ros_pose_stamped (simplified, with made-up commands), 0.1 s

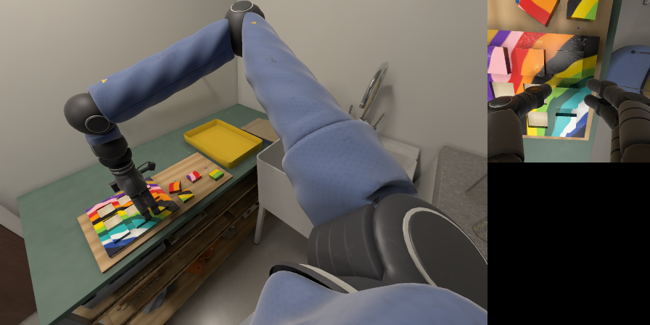R 643 -61 80, 0 0 -100, -100 -9 0, 56, tips 0 -40 177, 15 38 178, -15 39 178. Head -42 40. Camera 120 -60 616, 57 -51 -65, -67 -74 0
pose: {position: {x: 0.6426, y: -0.0610, z: 0.0805}, orientation: {x: -0.739, y: 0.674, z: -0.001, w: 0.001}}
gripper: {position: 0.0562}
thumb: {thumb_x: 0.0000, thumb_y: -0.0402, thumb_z: 0.1766}
index: {index_x: 0.0152, index_y: 0.0385, index_z: 0.1781}
middle: {middle_x: -0.0152, middle_y: 0.0386, middle_z: 0.1780}
head: {pan: -0.733, tilt: 0.698}

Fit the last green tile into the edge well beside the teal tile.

pose: {position: {x: 0.6446, y: -0.1141, z: 0.0894}, orientation: {x: -0.743, y: 0.670, z: -0.001, w: 0.000}}
thumb: {thumb_x: 0.0000, thumb_y: -0.0400, thumb_z: 0.1766}
index: {index_x: 0.0152, index_y: 0.0380, index_z: 0.1781}
middle: {middle_x: -0.0152, middle_y: 0.0385, middle_z: 0.1780}
